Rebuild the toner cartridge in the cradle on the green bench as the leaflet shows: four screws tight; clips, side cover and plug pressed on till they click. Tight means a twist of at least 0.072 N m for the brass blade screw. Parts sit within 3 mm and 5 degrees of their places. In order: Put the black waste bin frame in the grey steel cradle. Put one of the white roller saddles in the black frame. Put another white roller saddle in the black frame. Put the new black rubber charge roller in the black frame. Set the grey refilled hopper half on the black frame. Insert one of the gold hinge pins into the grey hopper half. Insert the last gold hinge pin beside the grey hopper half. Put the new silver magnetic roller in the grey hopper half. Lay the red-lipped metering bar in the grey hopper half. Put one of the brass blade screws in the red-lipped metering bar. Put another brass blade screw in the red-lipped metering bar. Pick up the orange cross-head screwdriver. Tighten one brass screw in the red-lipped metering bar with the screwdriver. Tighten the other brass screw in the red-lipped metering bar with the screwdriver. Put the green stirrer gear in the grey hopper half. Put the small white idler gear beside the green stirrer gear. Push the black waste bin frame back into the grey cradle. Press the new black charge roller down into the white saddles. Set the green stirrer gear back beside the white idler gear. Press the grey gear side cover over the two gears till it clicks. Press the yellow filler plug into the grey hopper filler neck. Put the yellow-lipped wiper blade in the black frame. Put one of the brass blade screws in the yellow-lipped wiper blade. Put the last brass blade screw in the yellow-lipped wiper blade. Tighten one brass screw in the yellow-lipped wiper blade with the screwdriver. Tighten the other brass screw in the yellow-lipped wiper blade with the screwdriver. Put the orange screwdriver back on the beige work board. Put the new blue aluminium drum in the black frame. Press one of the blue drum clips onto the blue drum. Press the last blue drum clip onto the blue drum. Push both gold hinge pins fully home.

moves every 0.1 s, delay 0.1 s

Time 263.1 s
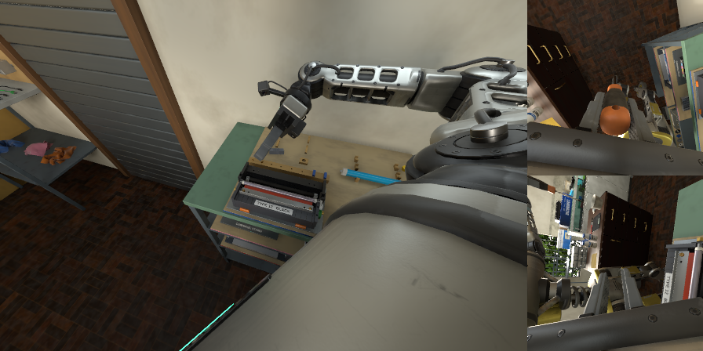C552 R497570317443546432486577563020e591538322 L406536250500600500579500561033e385508185 E462551

B500500519
R501499500 L501499501
hold
R501500500
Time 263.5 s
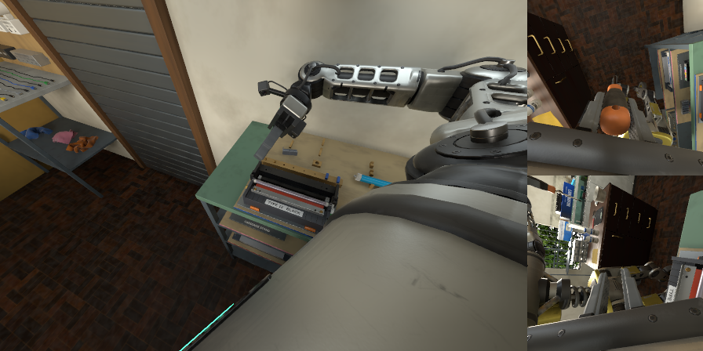C552 R497570317443546432486577563020e592537321 L406536250500600500579500561033e384508187 E462551

L500500500
hold
hold
R501502502504498503540
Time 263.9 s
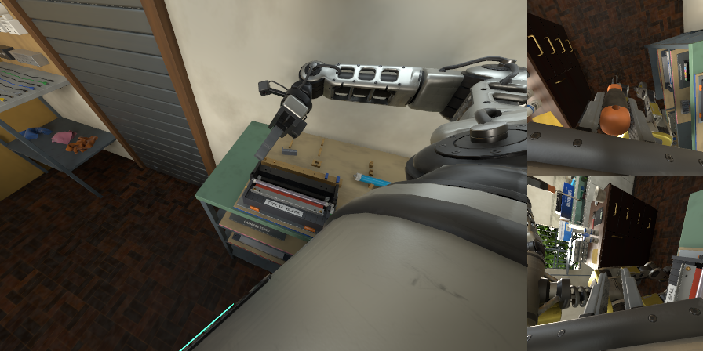C552 R497570316443546432486577563020e592537320 L406536250500600500579500561033e384508187 E462551

R502504504510495506540
R504507507517491509540
R505509509522487512513
R506511512526484515500
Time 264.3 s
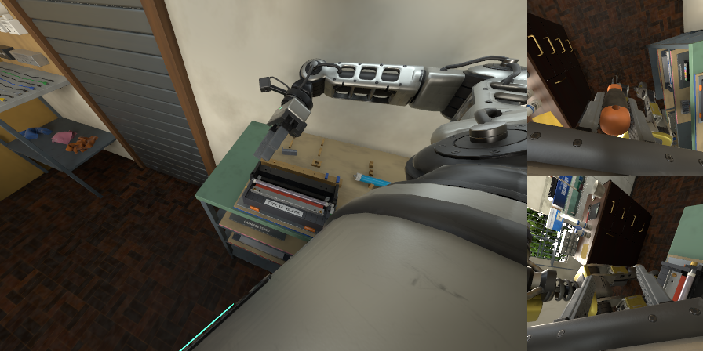C552 R499573319445553436468558575065e592537320 L406536250500600500579500561033e384508187 E462551

R506512513529483516500
R506512514530482515500
R507512513530480514500
R507512513529478514500
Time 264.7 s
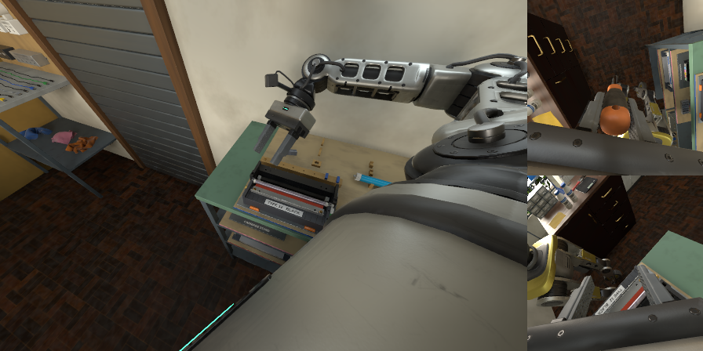C552 R501578325447567447438513578065e594536319 L406536250500600500579500561033e384508187 E462551

R506512514529477512500
R506512514528476511500
R507512513528475510500
R507512513527474508500
